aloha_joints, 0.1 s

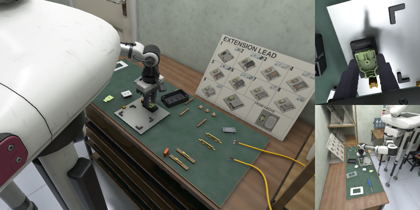R joints -51 105 95 125 -99 -79 -140, 630 -74 49, 0 2 -100, -92 38 0, 28. Torso joints 552. Base. Camera -12 -348 636, 71 27 -65, 37 -93 2
[-0.884, 1.829, 1.650, 2.176, -1.731, -1.379, -2.444, 0.25, 0.552, 0.000, 0.000, 0.000]

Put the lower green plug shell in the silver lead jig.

[-0.884, 1.829, 1.647, 2.173, -1.735, -1.382, -2.442, 0.39, 0.552, 0.000, 0.000, 0.000]
